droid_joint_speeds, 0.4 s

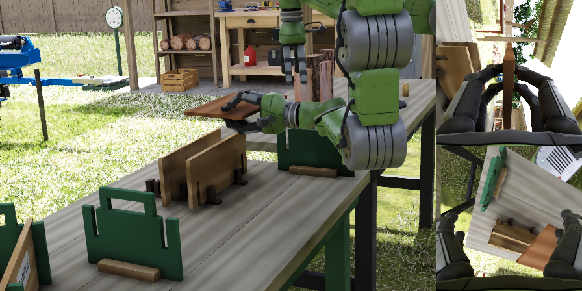R joints 9 -7 88 29 123 143 -12, 528 -265 292, 0 0 -100, -60 80 0, 126, tips 19 -91 136, 18 91 136, -18 91 136, -18 -91 136. L joints -48 -9 -2 102 -71 -67 -74, 522 23 261, 99 15 0, 0 0 100, 2, tips 18 8 146, 18 -10 146, -18 -10 146, -18 8 145. Torso joints 799. Base. Camera -401 1190 583, 62 -74 -26, -78 -62 -6

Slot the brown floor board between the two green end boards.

[-0.58, 0.18, -0.11, -0.07, 0.00, 0.00, -0.75, 0.00, 0.000, -0.004, 0.000, 0.000, 0.000, 0.000, 0.000, 0.000, 0.000, 0.000, 0.000, 0.000, 0.00, 0.00, 0.00, 0.00, 0.00, 0.00, 0.00, 1.00, 0.000, 0.000, 0.000, 0.000, 0.000, 0.000, 0.000, 0.000, 0.000, 0.000, 0.000, 0.000, 0.000, 0.000, 0.000, 0.000]
